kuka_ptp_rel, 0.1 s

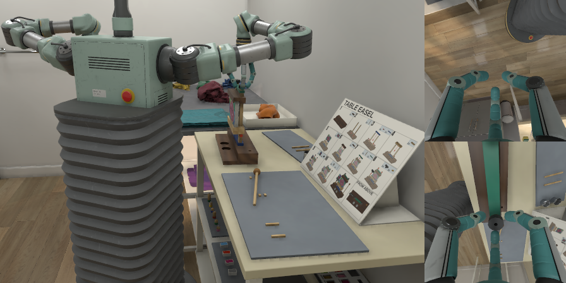R joints 114 64 -94 122 -114 123 -63, 379 -311 304, 0 0 -100, -17 -99 0, 40, tips 0 -28 146, 24 14 146, -25 14 146. L joints 133 75 -116 133 147 -116 140, 318 349 281, 0 0 -100, -71 -71 0, 29, tips 0 22 147, 19 -11 147, -20 -11 147. Torso joints 393. Base. Camera -1034 -664 571, 89 30 -33, 32 -95 2

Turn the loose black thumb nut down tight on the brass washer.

R: PTP_REL {A1 0.87, A2 -0.13, A3 -1.08, A4 0.02, A5 0.53, A6 -0.67, A7 -11.77}
R: GRIP(39.7)
L: GRIP(29.0)
